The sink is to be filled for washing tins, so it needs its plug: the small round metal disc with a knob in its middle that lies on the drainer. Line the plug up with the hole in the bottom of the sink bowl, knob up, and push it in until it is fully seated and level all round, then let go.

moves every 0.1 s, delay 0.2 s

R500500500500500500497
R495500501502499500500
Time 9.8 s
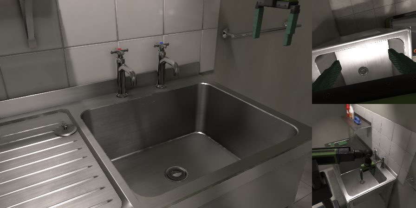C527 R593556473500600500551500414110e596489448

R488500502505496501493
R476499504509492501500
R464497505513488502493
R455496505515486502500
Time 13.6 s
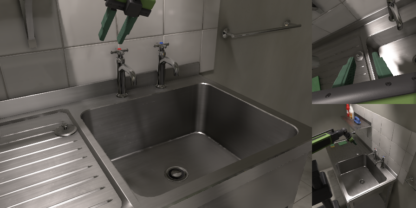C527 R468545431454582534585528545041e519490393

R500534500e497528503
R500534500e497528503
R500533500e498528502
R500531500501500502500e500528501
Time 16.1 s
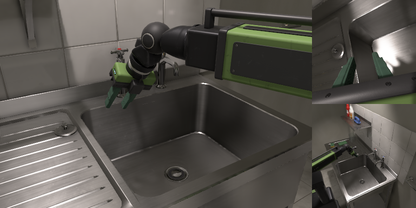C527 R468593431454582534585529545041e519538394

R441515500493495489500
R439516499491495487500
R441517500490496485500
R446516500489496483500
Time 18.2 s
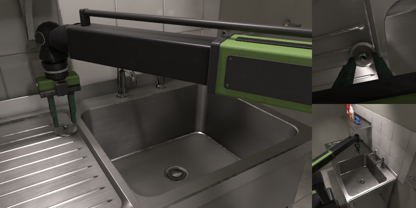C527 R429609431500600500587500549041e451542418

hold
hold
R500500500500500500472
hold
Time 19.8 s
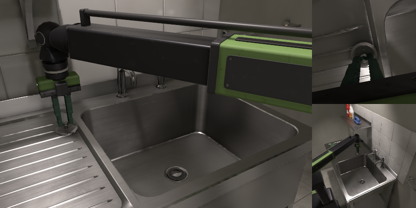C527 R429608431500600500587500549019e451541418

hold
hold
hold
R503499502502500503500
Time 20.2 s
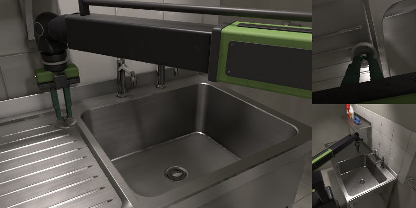C527 R429603431500600500587500549019e451536418

R508499504504501507500
R516497508507502512500
R522495511510503516500
R528491513512504518500
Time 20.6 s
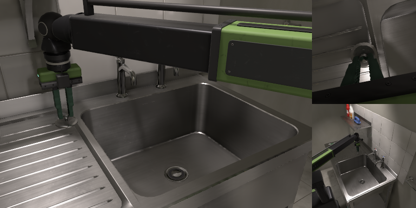C527 R431602432495600503587503549019e454535418

R533487514512504519500
R540483514512505519500
R546481514512505518500
R553480514512506516500
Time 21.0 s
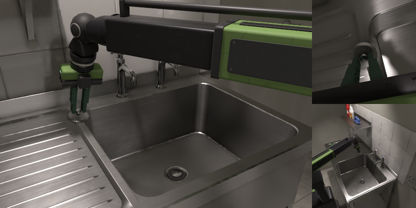C527 R441599437474595517587515546019e475536412

R558481514511506514500
R562484514509507511500
R564489513506508507500
R565494513504508504500
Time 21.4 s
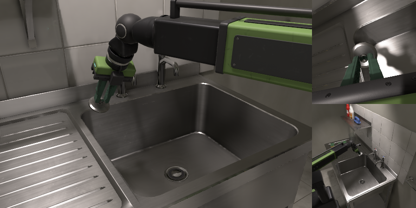C527 R456594441460587530586525544019e503535406

R566499512501509501500
R566505512498509497500
R566511512494509493500
R561517511490509489500
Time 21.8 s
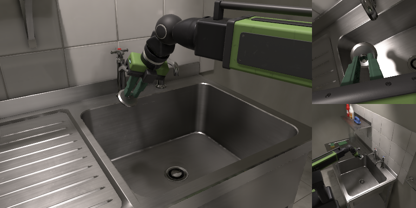C527 R479591445457582538588529537019e526536403

R554521509486508486500
R545521507484507485500
R538520505482506484500
R532517504482505484500
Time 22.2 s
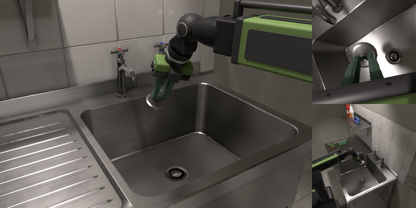C527 R502596449471590532595522524019e538536408

R528513503482504485500
R522509501484503486500
R517505501486502489500
R512503501489502491500
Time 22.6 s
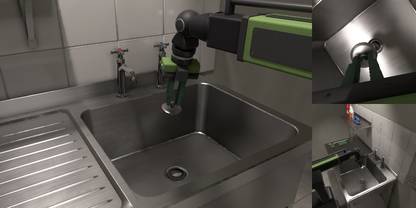C527 R513602451489598514598509515019e537536420

R508501501492501494500
R504500500
R502500500498500498500
hold
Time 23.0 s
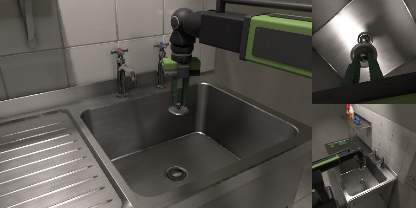C527 R517603451498600502599501512019e533536430

R500500500
hold
hold
R499502500
R499506500e500507500
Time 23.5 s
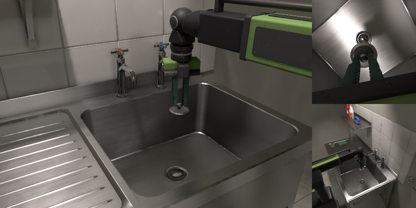C527 R518603451500600500599500512019e533536431

R500512500e501513500
R500518500e501518499
R500524500e501523500
R500529500e500526500
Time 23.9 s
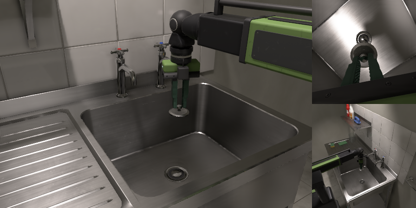C527 R518605451500600500599500512019e533537431

R500533499e500528499
R500535499e501528499
R500535500e500528500
R500534500e500528500
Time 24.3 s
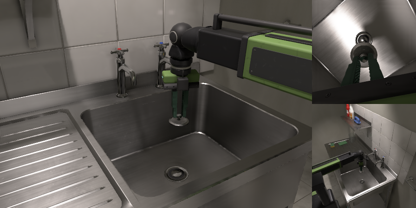C527 R518614451500600500599500512019e533546431

R500535500e500528500
R500535500e500528500
R499535500e500528500
R499535500e500528500
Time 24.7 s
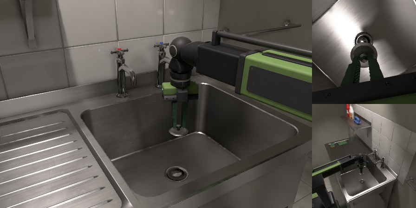C527 R518624451500600500599500512019e533556431

R500535500e500528500
R500534500e501528500
R500534500e501528500
R500534500e500528500
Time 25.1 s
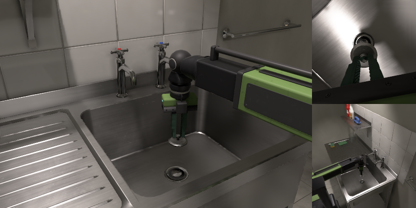C527 R518634451500600500599500512019e533566431

R500535500e500528500
R500534500e500528500
R500534500e500528500
R500535500e500528500
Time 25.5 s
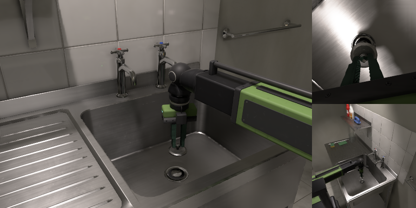C527 R518644451500600500599500512019e533576431

R500534500e500528500
R500534500e500528500
R500534500e500528500
R500533499e500528500
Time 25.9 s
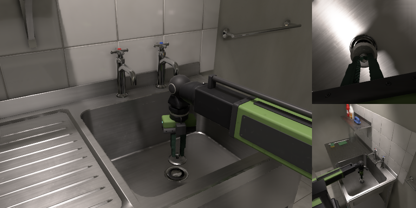C527 R518654451500600500599500512019e533586431

R500529499e500528500
R499523500e500524500
R499516500e500516500
hold
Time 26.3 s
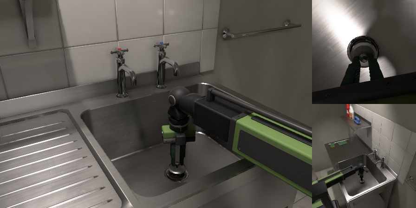C527 R518664451500600500599500512019e533596431

hold
hold
R500500500
R500502500
R500506500e501506500
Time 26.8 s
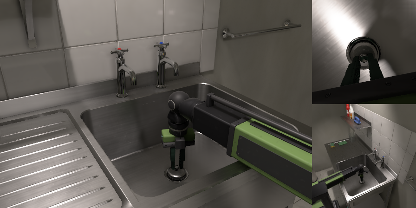C527 R518667451500600500599500512019e533600431

R500508500e501509500
R500506500
hold
hold
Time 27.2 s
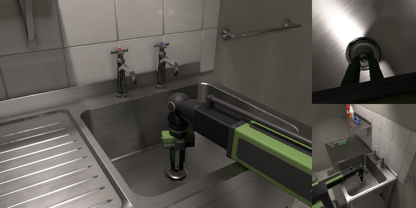C527 R518669451500600500599500512019e533602431

hold
hold
R500501500
hold
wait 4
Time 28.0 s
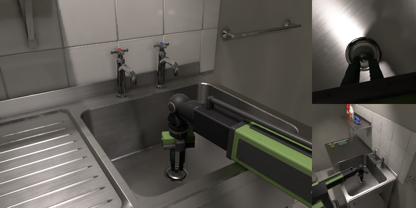C527 R518669451500600500599500512019e533602431

hold
hold
hold
R500500500500500500521
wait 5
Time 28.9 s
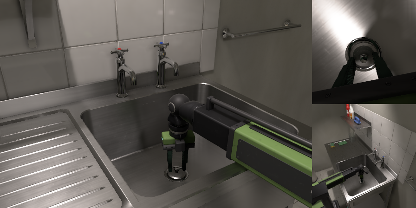C527 R518669451500600500599500512040e533602431

R500499500
R499496500e500496500
R499491500e500491500
R500485500e500485500
R500479500e500479500
R500473500e500475500
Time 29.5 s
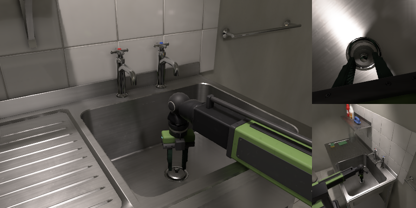C527 R518668451500600500599500512040e533601431

R500468500e500473500
R500465500e500472500
R500465500e500472500
R500464500e500472500
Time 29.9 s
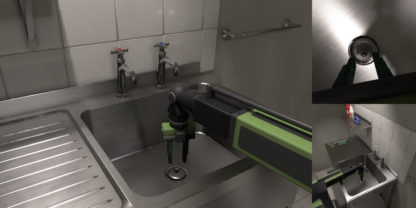C527 R518660451500600500599500512040e533593431

R500465500e500472500
R500465500e500472500
R500466500e500472500
R500466500e500472500
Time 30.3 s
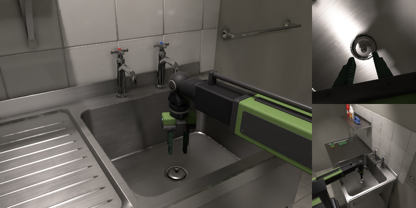C527 R518649451500600500599500512040e533583431

R500464500e500472500
R500464500e500472500
R500465500e500472500
R499465500e500472500
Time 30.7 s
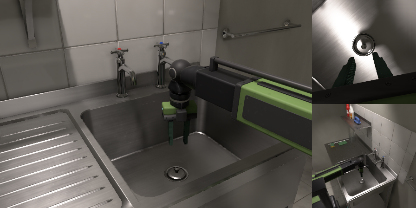C527 R518640451500600500599500512040e533573431

R499466500e500472500
R499465499e500472500
R500465499e500472500
R500466499e500472500
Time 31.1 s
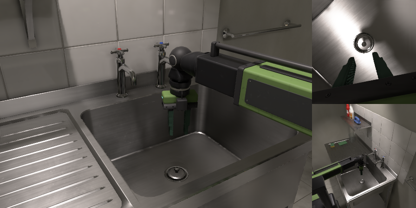C527 R518629451500600500599500512040e533563431

R500465500e500472500
R500465500e500472500
R500465500e500472500
R500468500e500472500
